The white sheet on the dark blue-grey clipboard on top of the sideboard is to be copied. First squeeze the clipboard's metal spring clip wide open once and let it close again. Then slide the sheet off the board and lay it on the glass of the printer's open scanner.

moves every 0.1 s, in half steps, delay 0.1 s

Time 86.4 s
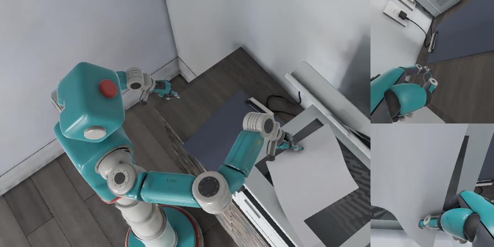C564 R545788363593533481473593526000t510528583i511536583m504530542r493528537l486527534e488759325 L446853444506600501401506489000t522449562i519428580m503474542r493475539l486475536e374810431

hold
R497500500
R497504502500498500500
R496514505501496502500
R497526512504492505500
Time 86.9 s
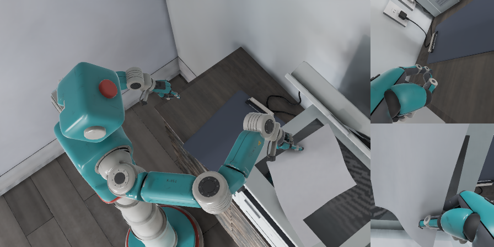C564 R545789364593533482472592526000t510528583i511536583m504530542r493528537l486527534e488759325 L446853444506600501401506489000t522449562i519428580m503474542r493475539l486475536e374810431

R499536518505486506500
R498542521508484507500
R497544520509484508500
R496542518507488510500
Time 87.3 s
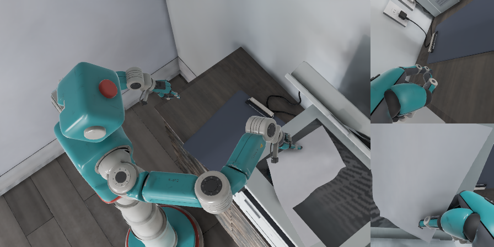C564 R546797368592538492465590527000t510528583i511536583m504530542r493528537l486527534e489762326 L446853444506600501401506489000t522449562i519428580m503474542r493475539l486475536e374810431

R495538516506496508500
R492534516505502506500
R491532514505506506500
R491528512505506506500
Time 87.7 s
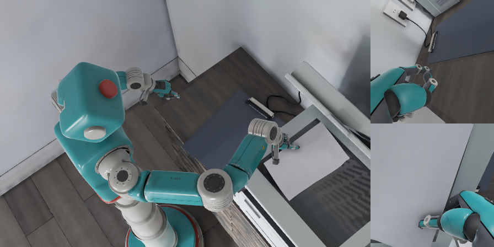C564 R545805372590543496460586530000t510528583i511536583m504530542r493528537l486527534e489766329 L446853444506600501401506489000t522449562i519428580m503474542r493475539l486475536e374810431

R493522508505504506500e503504518
R494514505
hold
hold
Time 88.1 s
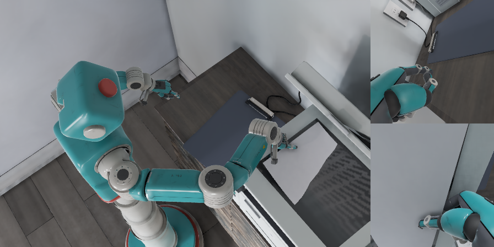C564 R544810374588547495457584533000t510528583i511536583m504530542r493528537l486527534e490767331 L446853444506600501401506489000t522449562i519428580m503474542r493475539l486475536e375809431

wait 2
Ri503482492
Rt501514495i502487495m500500501r500500501l500500501
Rt500500499i500499499m500499504r500499502l501499503
Rt499491499i498507499m500499506r500499505l500499503
